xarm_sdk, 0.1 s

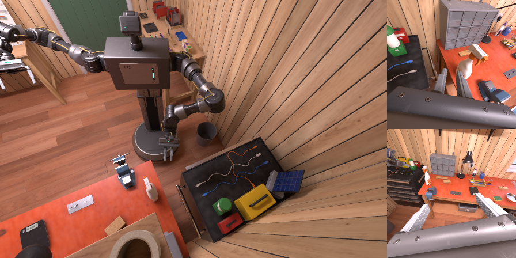R 258 -578 474, 81 39 -44, 53 -80 27, 110. L 613 145 239, 81 -10 -58, -16 -99 -4, 23. Base. Camera 973 159 1280, -46 13 -88, 10 99 9
right.set_servo_cartesian([258.3, -578.2, 473.6, 148.1, -59.0, 61.4])
right.set_gripper_position(850)
left.set_servo_cartesian([612.9, 144.9, 239.4, -175.8, -54.4, -12.5])
left.set_gripper_position(176)
base.move(0.0, 0.0, 0.0)

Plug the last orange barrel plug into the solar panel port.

right.set_servo_cartesian([261.9, -576.0, 473.5, 148.2, -58.9, 61.3])
left.set_servo_cartesian([614.7, 146.1, 238.3, -176.0, -54.3, -12.4])
base.move(9.4, 0.3, 3.3)
